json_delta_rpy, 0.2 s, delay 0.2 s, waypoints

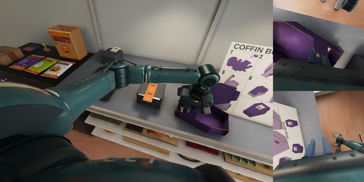R 507 -326 1013, -3 -19 -98, -97 -22 7, 24. L 489 5 856, 0 -1 -100, -21 98 -1, 13. Base. Head 31 45. Camera 99 42 1304, 61 37 -70, 52 -85 0

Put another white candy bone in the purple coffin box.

{"right": {"position": {"x": -0.2, "y": 0.1, "z": -0.1}}, "left": {"position": {"x": -1.5, "y": 3.7, "z": 23.1}, "rotation": {"roll": 0.1, "pitch": -0.3, "yaw": 0.0}, "grip": 0.23}, "base": {"forward": -0.5, "left": 0.2, "turn_left": 0.0}}
